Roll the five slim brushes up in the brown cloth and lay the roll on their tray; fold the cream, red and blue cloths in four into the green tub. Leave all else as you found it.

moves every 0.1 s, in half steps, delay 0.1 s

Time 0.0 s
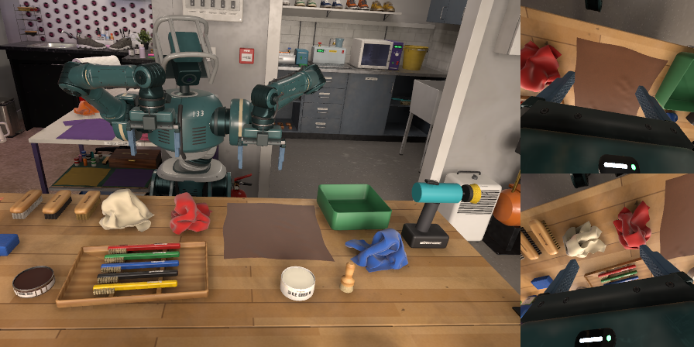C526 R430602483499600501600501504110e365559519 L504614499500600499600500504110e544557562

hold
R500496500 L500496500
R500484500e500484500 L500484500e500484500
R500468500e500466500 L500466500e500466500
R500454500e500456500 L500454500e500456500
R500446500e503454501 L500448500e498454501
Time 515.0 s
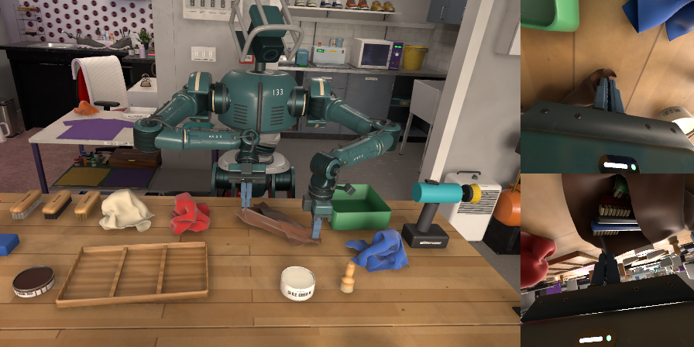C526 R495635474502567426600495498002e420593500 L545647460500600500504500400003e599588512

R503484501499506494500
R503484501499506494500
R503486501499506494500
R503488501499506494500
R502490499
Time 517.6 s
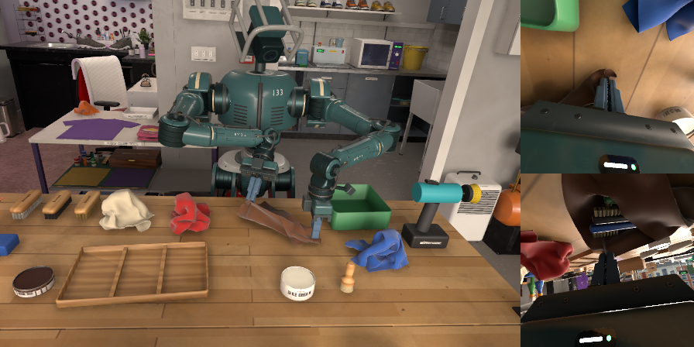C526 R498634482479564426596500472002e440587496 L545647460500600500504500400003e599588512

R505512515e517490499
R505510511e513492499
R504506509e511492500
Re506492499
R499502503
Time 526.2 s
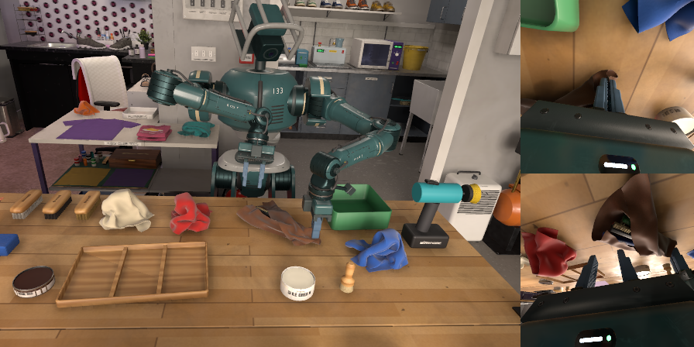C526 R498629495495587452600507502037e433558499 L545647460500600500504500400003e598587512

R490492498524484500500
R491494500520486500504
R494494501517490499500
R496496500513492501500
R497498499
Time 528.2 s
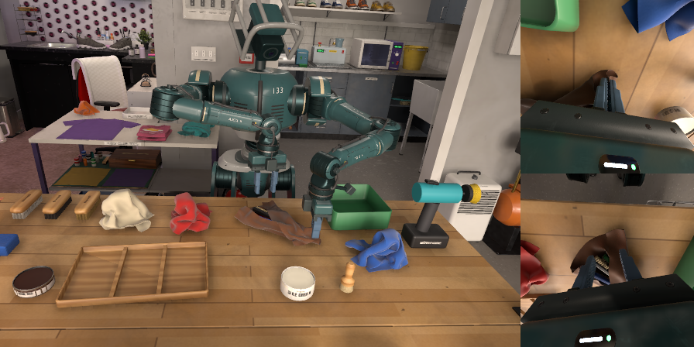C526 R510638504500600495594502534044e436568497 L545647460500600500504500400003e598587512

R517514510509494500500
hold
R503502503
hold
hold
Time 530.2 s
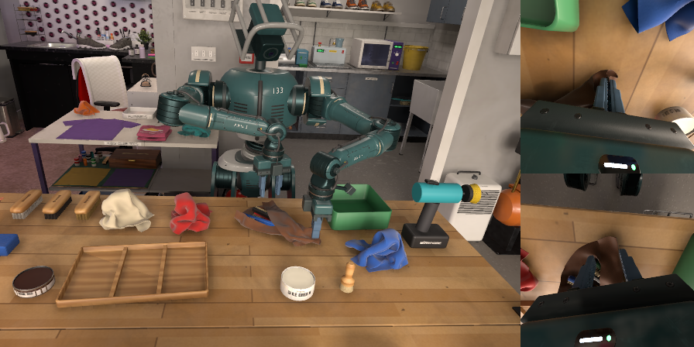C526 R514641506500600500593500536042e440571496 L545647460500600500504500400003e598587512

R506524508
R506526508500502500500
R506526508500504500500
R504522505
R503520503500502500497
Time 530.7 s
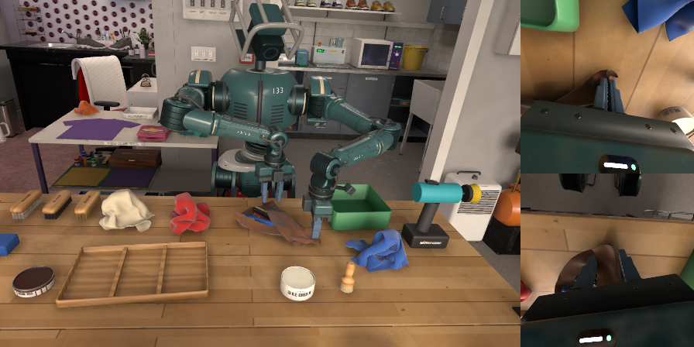C526 R515647508500600500594500534041e443575496 L545647460500600500504500400003e598587512

R501518502
R501516502
R501512502
R500510500
R497506497500500500462
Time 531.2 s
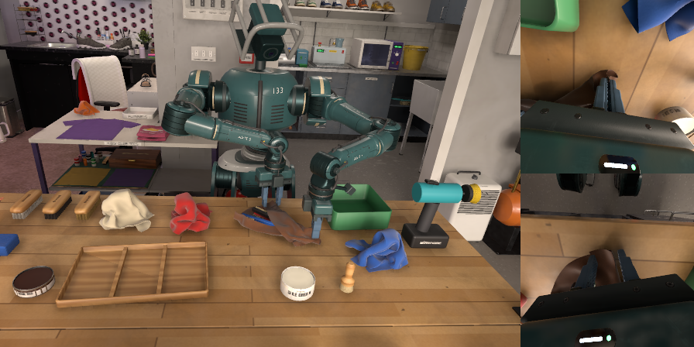C526 R516652509500600500594500534038e444578496 L545647460500600500504500400003e598587512

R493502499
hold
R497500499
R499500498
hold
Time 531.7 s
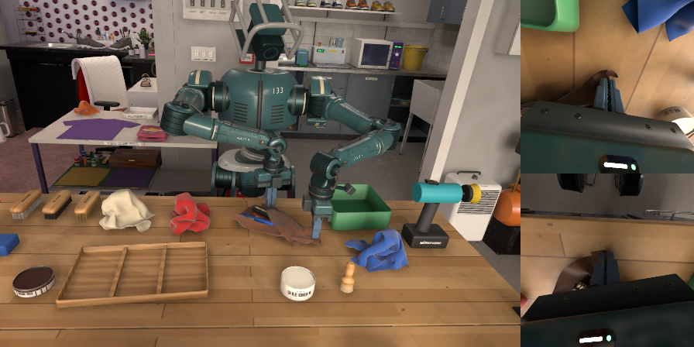C526 R514653508500600500594500534002e443578496 L545647460500600500504500400003e598587512

hold
hold
hold
hold
hold
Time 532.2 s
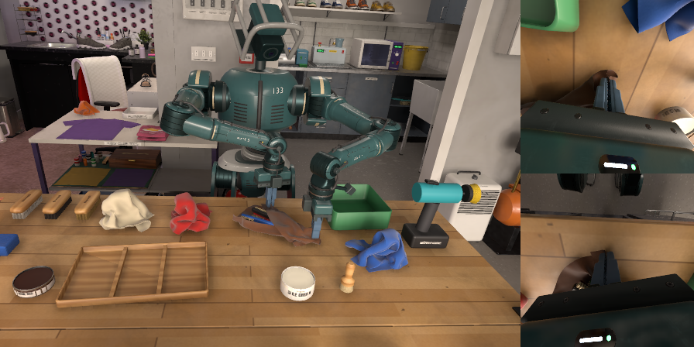C526 R514653508500600500594500534002e443578496 L545647460500600500504500400003e598587512

hold
hold
hold
hold
hold
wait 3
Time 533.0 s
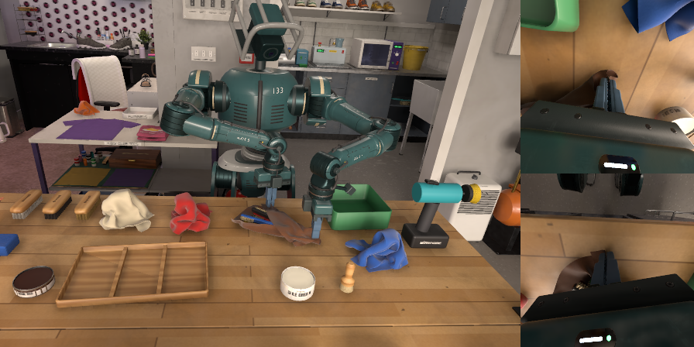C526 R514653508500600500594500534002e443578496 L545647460500600500504500400003e598587512

hold
hold
hold
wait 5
R497494499500498500500
R495486498500496500500
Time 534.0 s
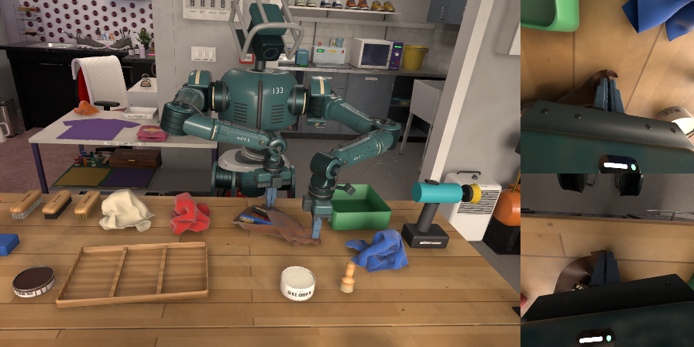C526 R514653508500600500594500534002e443578496 L545647460500600500504500400003e598587512

R490478498499494498500e487480501
R488474497500492500500
R488472497500492500500
R489472494500492500500
R486472493500492500500
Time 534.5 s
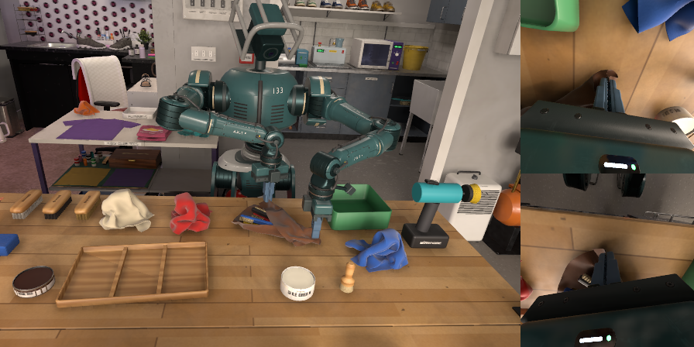C526 R512648508500600500592500538002e440574496 L545647460500600500504500400003e598587512

R487474495500490500500
R486474493500490500500
R484474489500490500500
R481474487500490500500
R481474487501488502500
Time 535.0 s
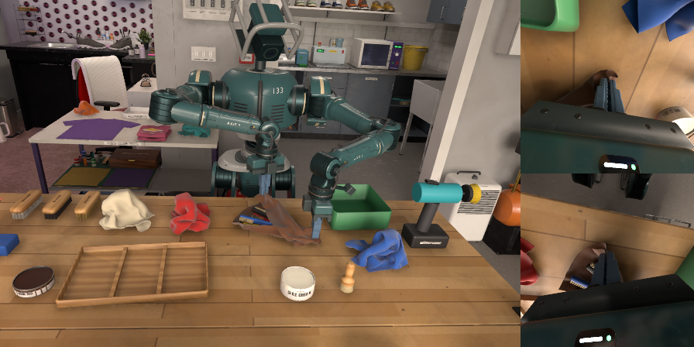C526 R508639505500600500588500547002e434570497 L545647460500600500504500400003e598587512

R482474484501488502500
R481476482500488500500
R482478484500488500500
R484478483500488500500
R487480481500490500500
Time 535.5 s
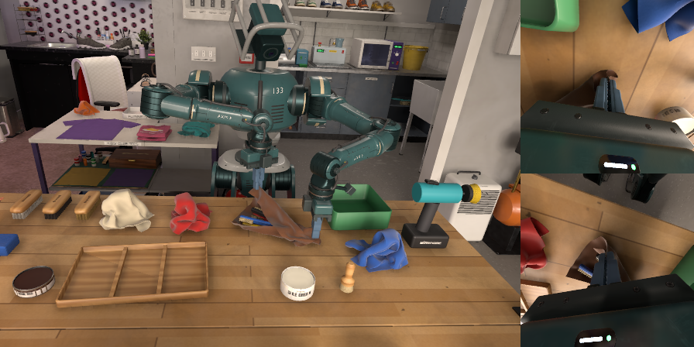C526 R503633501500600500582500557002e428567498 L545647460500600500504500400003e598587512

R487482481500490500500
R489482481500488500500
R489482481500490500500
R490482482500490500500
R493484484500490500500
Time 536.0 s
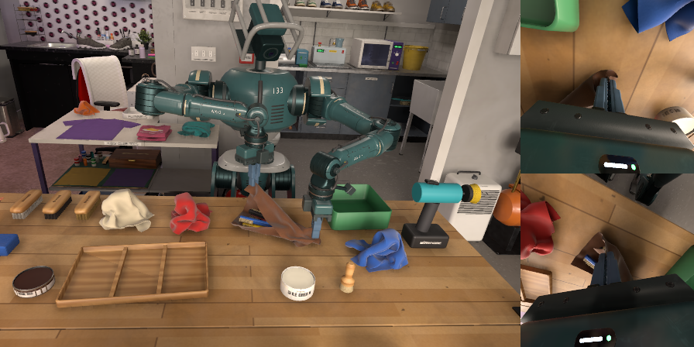C526 R500627496500600500576500565002e424566499 L545647460500600500504500400003e598587512

R494488485500492500500
R495492489500494500500
R498494495
R499498498
hold
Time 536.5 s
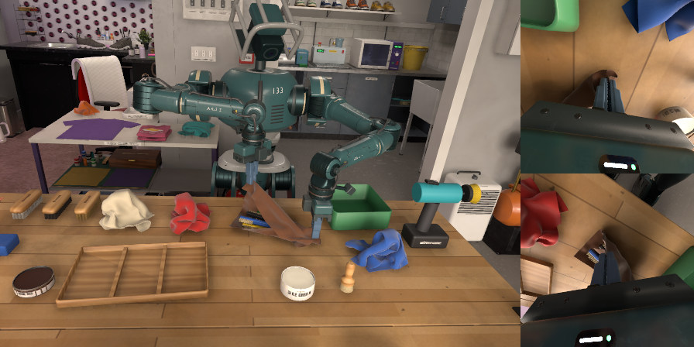C526 R498624492500600500572500570002e423565500 L545647460500600500504500400003e598587512

hold
hold
hold
hold
hold
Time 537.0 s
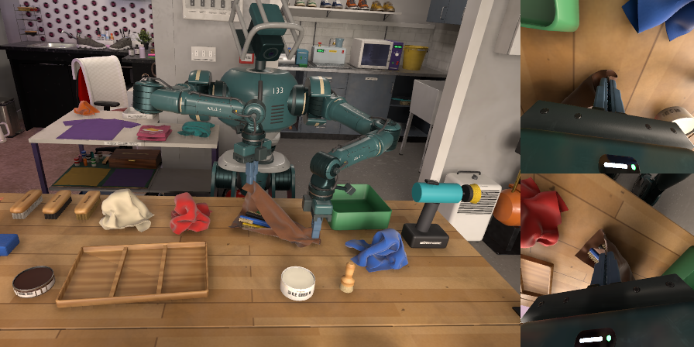C526 R498624492500600500572500570002e423565500 L545647460500600500504500400003e598587512

hold
hold
hold
R498498496500498500500
R497494493500496500500
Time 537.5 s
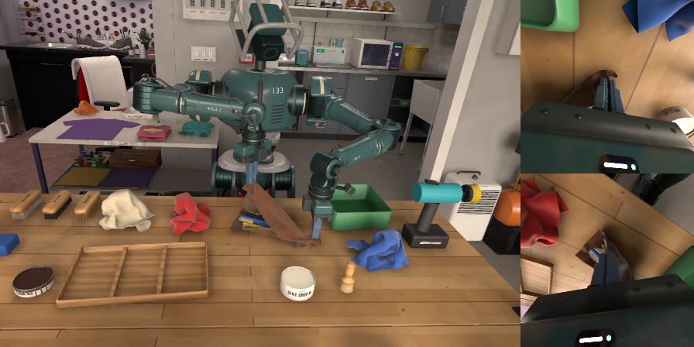C526 R498624492500600500572500570002e423565500 L545647460500600500504500400003e598587512

R494492492500494500500
R494490492500494500500e497490503
R495490489500494500500
R494490487500494500500
R493492488500492500500
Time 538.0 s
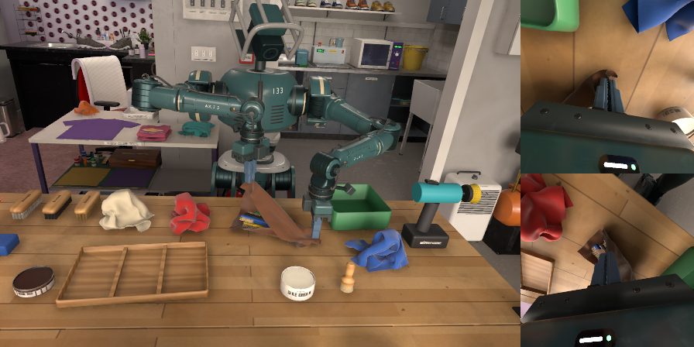C526 R497622490500600500568500573002e422563500 L545647460500600500504500400003e598587512

R493492490500492500500
R496492491
R497494493500498500500
R498496496500498500500
hold
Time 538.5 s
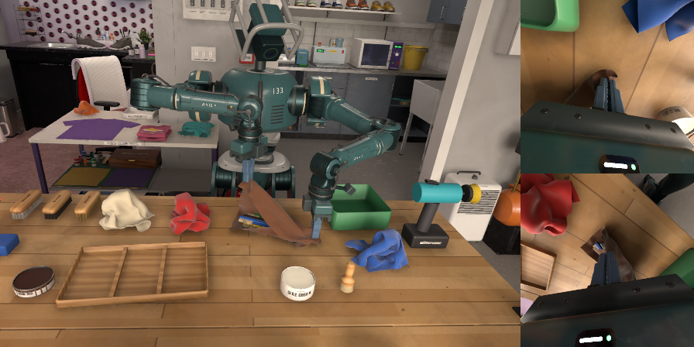C526 R495620487500600500565500576002e421563501 L545647460500600500504500400003e598587512

R500500500
hold
hold
hold
hold
R495502493500496500500
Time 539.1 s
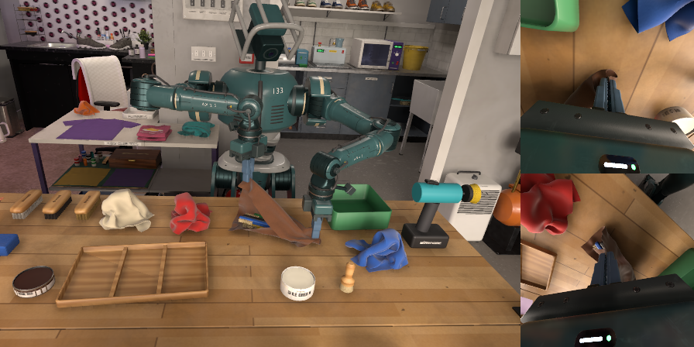C526 R495620487500600500564500577002e421563501 L545647460500600500504500400003e598587512

R491504484500492500500
R486506478500488500500
R484508474500486500500
R486508473500486500500
R489508474500486500500
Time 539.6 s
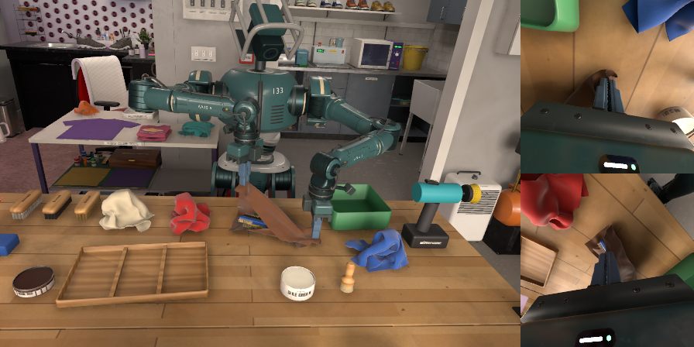C526 R493621483501600500558500582002e419565501 L545647460500600500504500400003e598587512

R491510475498488501500
R491512475498488501500
R492512477500488500500
R492514477500488500500
R495516478500488500500
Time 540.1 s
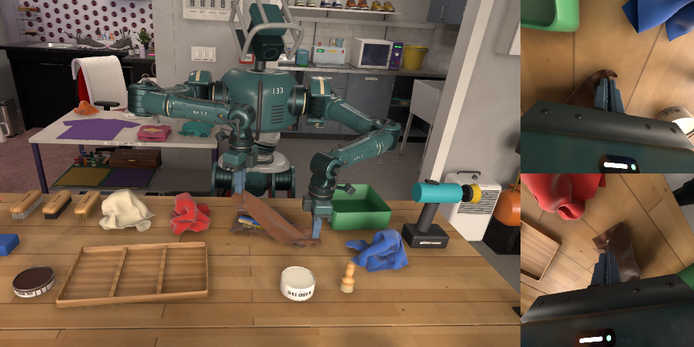C526 R490624476500600500548500588002e419567501 L545647460500600500504500400003e598587512

R497518479500488500500
R497518479500490500500
R497518479498490501500
R499518478498490501500
R502520479500490500500e509506496
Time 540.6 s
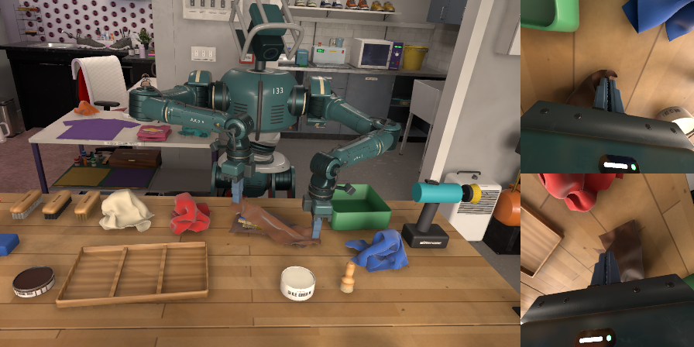C526 R489629470500600500538500593002e420571500 L545647460500600500504500400003e598587512

R502522479500490500500e511508495
R500522480500490500500e509512496
R501524482500490500500e509514496
R503524481500490500500e508508499
R502522484500492500500e508508499
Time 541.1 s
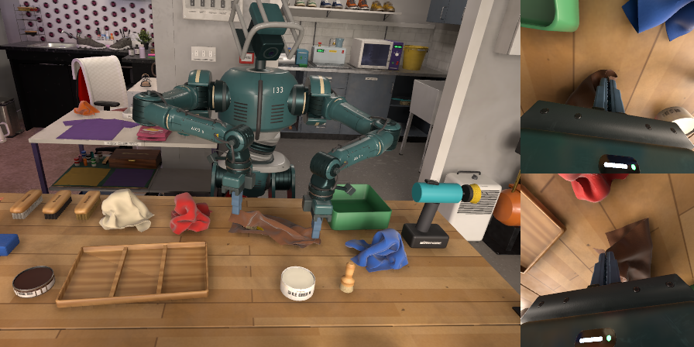C526 R489635464500600500529500596002e422573499 L545647460500600500504500400003e598587512

R501520487500494500500
R501522488500494500500
R502524490498494501500
R503524492498494501500
R503524492500494500500
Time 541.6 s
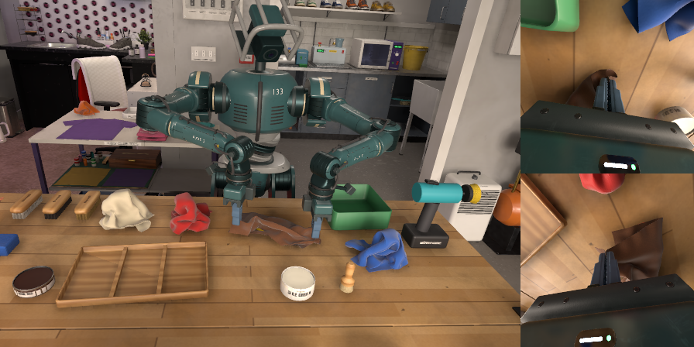C526 R490641461500600500522500597002e425577498 L545647460500600500504500400003e598588512

R503522492500494500500
R504520494500496500500
R503516497500496500500
R503512497
R501506497
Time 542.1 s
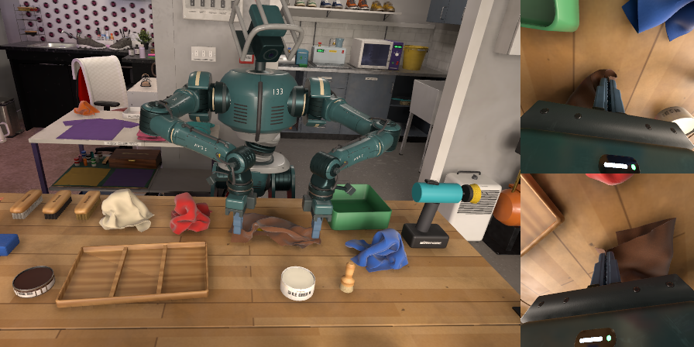C526 R491647459500600500518500598002e427580497 L545647460500600500504500400003e598588512

hold
hold
R500500500
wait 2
R499504498500496500500
R497508497500494500500
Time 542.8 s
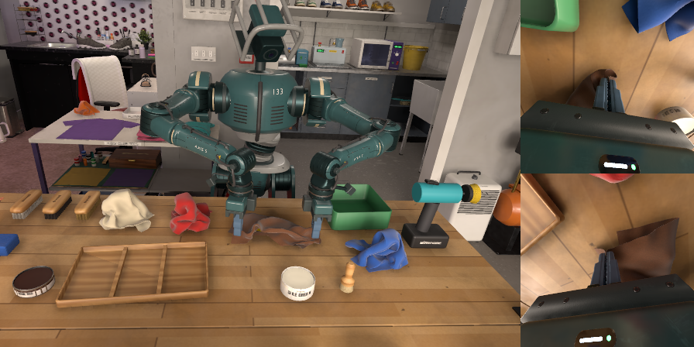C526 R491648459500600500517500599002e427580497 L545647460500600500504500400003e598588512

R496512495500492500500
R495512493500492500500
R495510493500494500500
R497508493500496500510
R496504491500498500509
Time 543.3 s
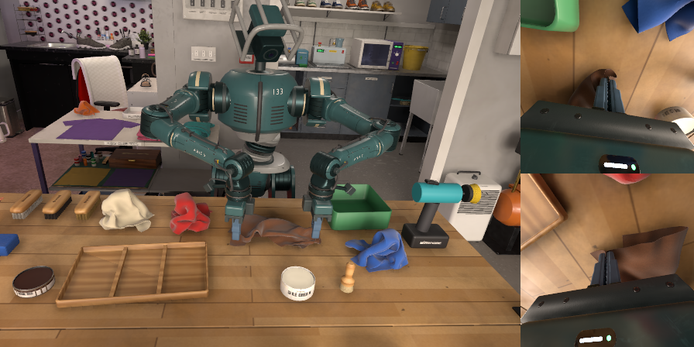C526 R490651457500600500511500599002e427582497 L545647460500600500504500400003e598588512

R497500488500500500517
R499500487
R500500489
hold
hold
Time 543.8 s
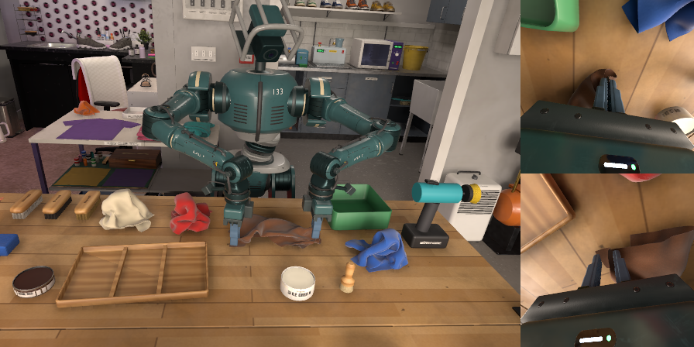C526 R489651454500600500511500599022e429583497 L545647460500600500504500400003e598588512

hold
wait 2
R498488501500506500503
R499476503500514500505
R500466504500522500500
R500464504500526500503e494478501
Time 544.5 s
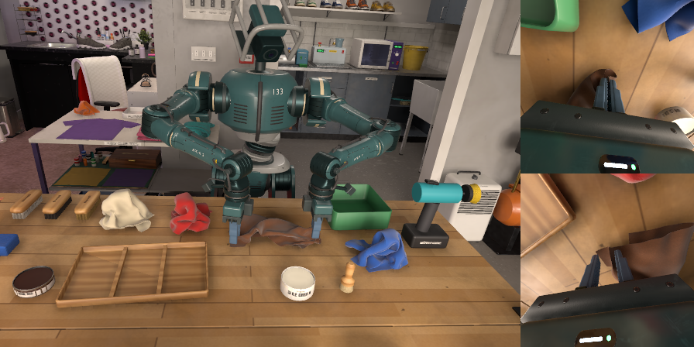C526 R489649455500600500516500599027e428581497 L545647460500600500504500400003e598588512

R500470504500528500500e495478502
R500480504500528500500e495484502
R500490504500528500500
R500496504500528500500
R501500506500530500500
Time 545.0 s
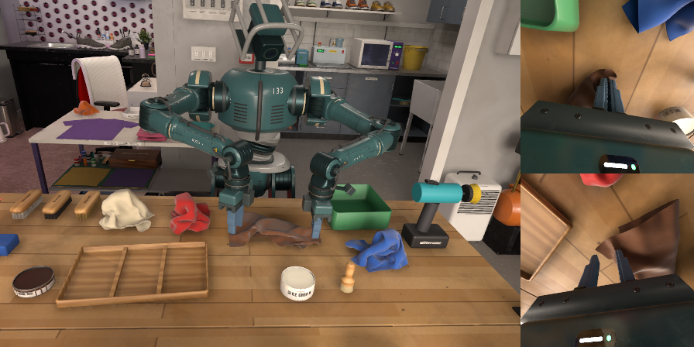C526 R489642456500600500541500591030e427577497 L545647460500600500504500400003e598587512

R503500507500532500504
R503500507500534500500
R501500508500534500504
R502500510499534498500
R502500510499536498500e495492502
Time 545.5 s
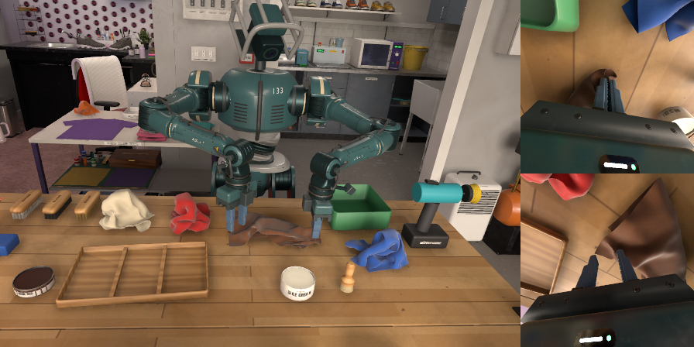C526 R489642458500600500567500574035e426577498 L545647460500600500504500400003e598587512

R502500510500538500500
R502500510501538502503
R502498510500536500500
R503500512500536500500
R503500512500536500500
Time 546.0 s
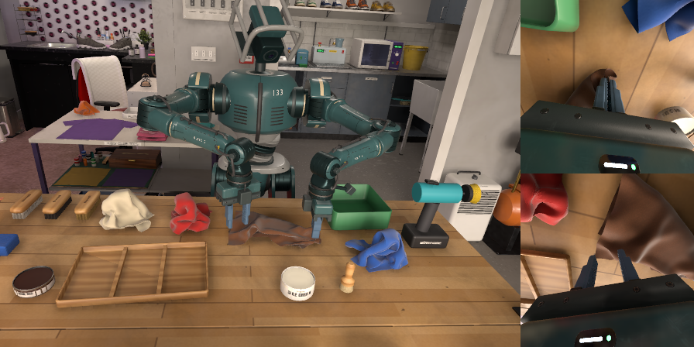C526 R490642461500600500588500547038e425576498 L545647460500600500504500400003e599588512

R502500510500536500500
R501500508500536500500
R502500510500534500504
R504500509500532500500
R504500509499530498500
